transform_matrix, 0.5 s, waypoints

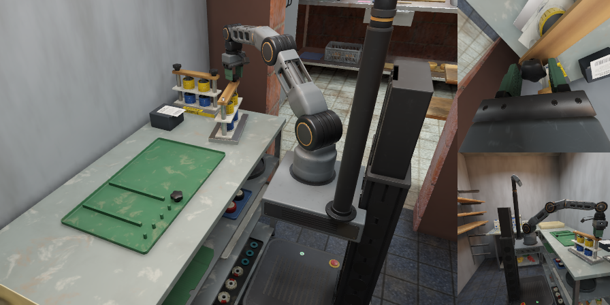R 511 -372 1024, 0 0 -100, 43 90 0, 49. Base. Camera -70 985 1575, 35 -76 -55, -92 -40 -2
matrix: -0.904 0.428 -0.005 0.511 0.428 0.904 0.004 -0.372 0.006 0.002 -1.000 1.024; gripper: 0.049
base: 0.000 0.000 0.000

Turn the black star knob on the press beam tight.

matrix: -0.964 -0.268 -0.006 0.511 -0.268 0.964 0.000 -0.372 0.006 0.002 -1.000 1.025
